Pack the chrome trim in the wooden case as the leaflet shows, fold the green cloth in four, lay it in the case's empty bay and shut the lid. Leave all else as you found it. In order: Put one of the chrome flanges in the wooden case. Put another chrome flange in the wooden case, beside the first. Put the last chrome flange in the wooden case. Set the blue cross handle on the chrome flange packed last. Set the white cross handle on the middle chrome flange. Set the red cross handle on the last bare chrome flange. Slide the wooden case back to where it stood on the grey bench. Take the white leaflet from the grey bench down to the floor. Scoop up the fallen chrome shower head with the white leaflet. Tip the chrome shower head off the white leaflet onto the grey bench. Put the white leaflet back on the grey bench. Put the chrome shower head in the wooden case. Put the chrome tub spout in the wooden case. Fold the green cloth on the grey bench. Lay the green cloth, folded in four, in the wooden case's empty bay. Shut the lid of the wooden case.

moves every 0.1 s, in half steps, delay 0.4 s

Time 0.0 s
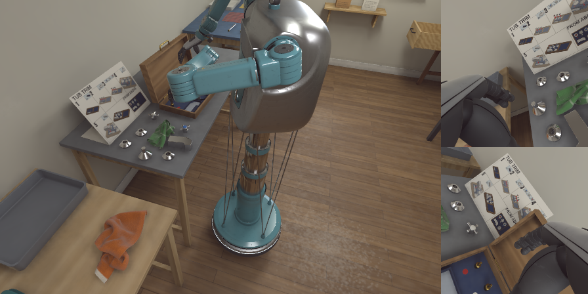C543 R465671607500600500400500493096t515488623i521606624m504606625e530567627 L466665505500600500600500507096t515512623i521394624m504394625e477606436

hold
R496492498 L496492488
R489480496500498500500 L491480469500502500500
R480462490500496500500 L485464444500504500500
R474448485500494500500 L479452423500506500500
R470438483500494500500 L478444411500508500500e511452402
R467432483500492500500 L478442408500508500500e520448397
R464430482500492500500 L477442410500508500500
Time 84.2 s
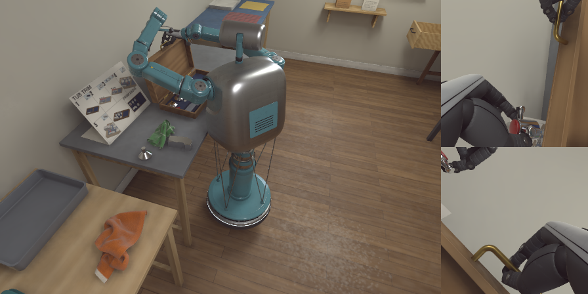C543 R418672662437577509424436510000t515542623i520551625m507545563e537666657 L401659615470593478560500420011t515472624i515436625m507455563e410645544

R502498499
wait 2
Rt501508497i500491496
Rt501500500i500499500
Rt500499500i500501500
Rt500499500i500501500
Rt500498500i500502500
Rt500498500i500502500
Rt500493500i499509499m500499504
Ri497510499m500499506
Rt500494500i497510499m500500506
Rt500497501i497504501m500500506
R504496499t500497501i498500501m500500506
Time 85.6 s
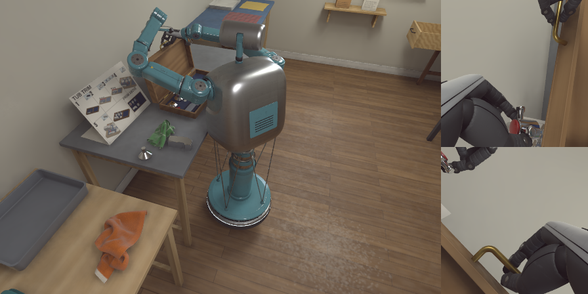C543 R418672662437577509424436510000t515538624i519555626m507545563e538666657 L401659615470593478560500420011t515472624i515436625m507455563e410645543

R510488497m500500502
R520478497t501497501i500498500m500500502 L509504498500498500500
R528468497t500499500 L524512492500496500500e502492493
R539458495t500494500i500505500 L542524486500492500500e505482486
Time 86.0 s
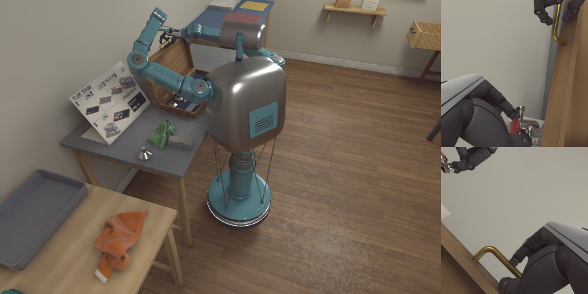C543 R418672662437577509424436510006t515533624i516565625m507544571e538665657 L401659615470593478560500420011t515472624i515436625m507455563e410645543

R555446496499502498500t500489500i500511500m500500501 L557538482500488500500e508476487
R574456499498504494500t500485500i499515500 L563552480500488500500e510474490
R590494507496508485500 L560566483500488500500e511474492
R598522516496512478500 L548576487499488498500e512476496
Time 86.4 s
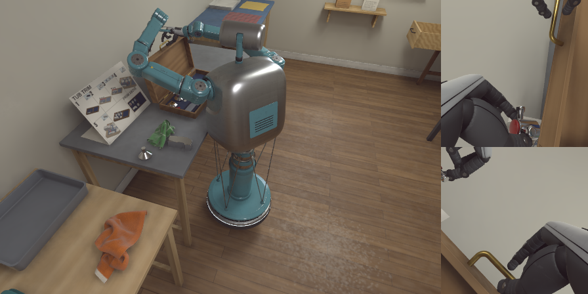C543 R423667662437577509424436510008t515530625i516563626m507544573e543663660 L404661614470593477562500421011t515472624i515436625m507455563e410644542

R597536519495514474500i500502500 L536582491499490498500e505494506
R597542519493514475500 L528586491500492500500e495514514
R596544520493514475500 L523590490500492500500e492524519
R596544520492514473500 L523590490499492498500e491526522
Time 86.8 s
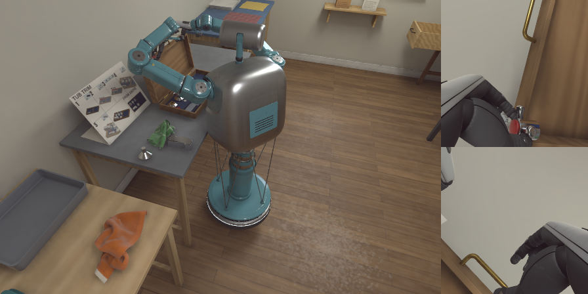C543 R439661662442581511420441515030t515516625i515578626m507544574e557659666 L416673610472593475568501427011t515472624i515436625m507455563e412638540

R596542520491514474500 L523588490499492498500e493528528
R596542520491514474500 L523588490500492500500e494532532
R596544520491514474500 L523590490500492500500e497534535
R596542520491514474500 L524588492500492500500e499534538
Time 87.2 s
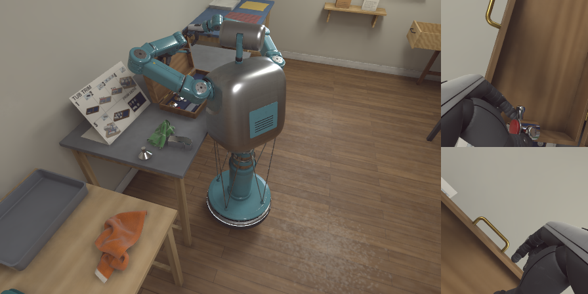C543 R460670667459590512413457526032t515515624i515579626m507544574e572658669 L422691608474593473573501431011t515472624i515436625m507455563e411642544

R594542522490514477500e564500495 L524586495500494500500e499534541
R584538519490514480500 L519574496500494500500
R568530514492512483500 L513558498
R543520507493506488500 L506538498
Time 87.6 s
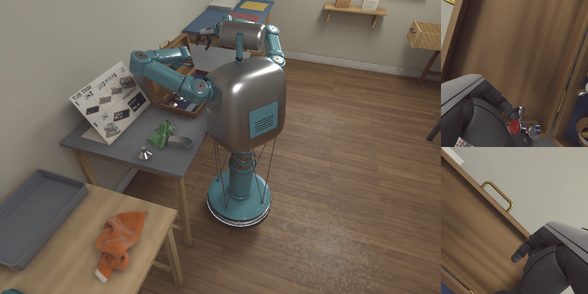C543 R481679671477597509411475537032t515515624i515579626m507544574e586659669 L427710605476592471577500436011t515472624i515436625m507455563e410649552

R518508504
L500502500
hold
R500500500
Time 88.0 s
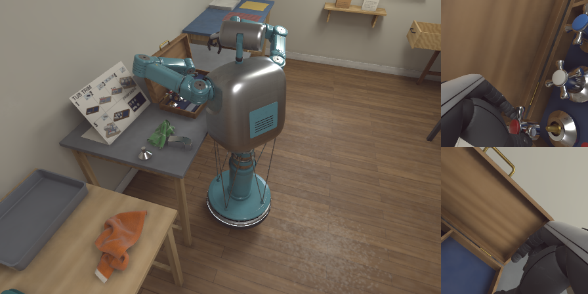C543 R498687674490599505412489546032t515515624i515579626m507544574e596660668 L431725605476592470579500439011t515472624i515436625m507455563e411656558

hold
hold
R498500501
hold
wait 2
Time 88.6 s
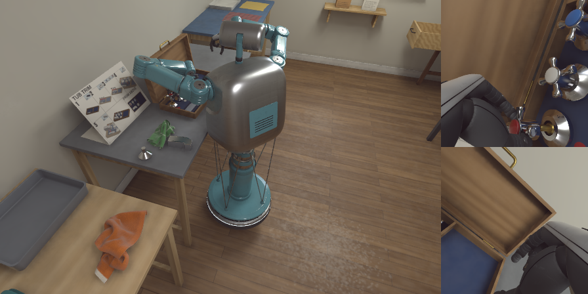C543 R500687674492600504412491547032t515515624i515579626m507544574e596660668 L431726605476593470579500439011t515472624i515436625m507455563e411656558

L500500500
L500502500
L500506503
L498508504
L497510502
L498510501
L500510500
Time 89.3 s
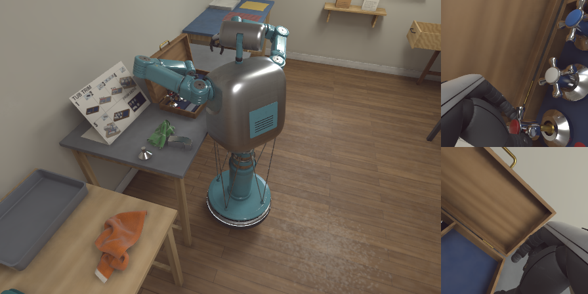C543 R499687674492600504412491547032t515515624i515579626m507544574e596660668 L431726605476593470579500439011t515472624i515436625m507455563e411656558

L500510500
L500510500
L500510500
L500510500
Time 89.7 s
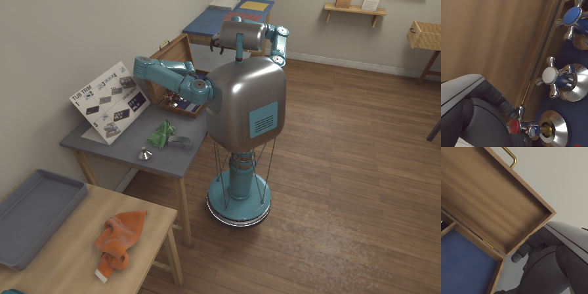C543 R499687674492600504412491547032t515515624i515579626m507544574e596660668 L430728605476593470579500439011t515472624i515436625m507455563e411658558

L500510500
L500510500
L500510500
L501510502
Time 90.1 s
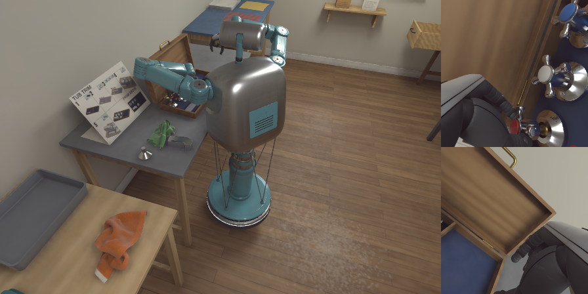C543 R499687674492600504412491547032t515515624i515579626m507544574e596660668 L430731605476593470579500439011t515472624i515436625m507455563e411659559

L501508502
L500506500
hold
hold
